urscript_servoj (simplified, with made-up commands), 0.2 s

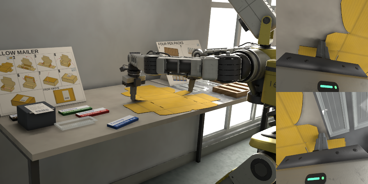R joints 88 35 -95 73 -92 77 48, 564 -204 26, 11 3 -99, -14 -99 -5, 0. L joints 85 21 -90 48 -91 79 20, 619 182 27, 10 -6 -99, -13 -99 5, 0. Torso joints 306. Base. Camera -579 1168 474, 74 -63 -26, -64 -77 4
right: servoj([1.5290, 0.6036, -1.6598, 1.2793, -1.6137, 1.3464, 0.8299])
right: rq_move(255)
left: servoj([1.4886, 0.3654, -1.5721, 0.8424, -1.5955, 1.3800, 0.3476])
left: rq_move(255)
set_torso([0.306])
set_base([0.000, 0.000, 0.0000])

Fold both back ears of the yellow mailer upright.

right: servoj([1.5285, 0.6556, -1.6163, 1.3076, -1.5194, 1.2774, 0.7865])
left: servoj([1.4798, 0.3960, -1.4944, 0.8355, -1.4977, 1.3831, 0.2909])
set_torso([0.305])
